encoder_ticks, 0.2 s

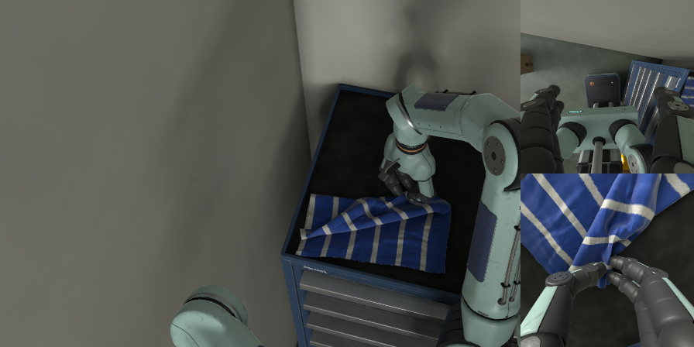R joints 17 -9 -50 124 -34 53 -23, 165 -611 982, 0 0 -100, 70 -71 0, 2, tips 0 -13 176, 15 13 178, -15 11 178. L joints -52 28 -7 78 -44 107 104, 442 -83 1239, 0 0 -100, 0 -100 0, 152, tips 0 92 177, 15 -91 178, -15 -91 178. Torso joints 507. Camera 221 338 2569, 14 -52 -84, -99 -8 -11
2237,1949,1484,3455,1657,2647,1785,2,0,-13,176,15,13,178,-15,11,178,1451,2369,1973,2941,1542,3265,3231,152,0,92,177,15,-91,178,-15,-91,178,507

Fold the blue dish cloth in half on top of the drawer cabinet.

2238,1949,1481,3461,1660,2637,1786,0,0,-9,177,15,8,178,-15,6,178,1451,2370,1973,2939,1541,3266,3230,152,0,92,177,15,-91,178,-15,-91,178,507
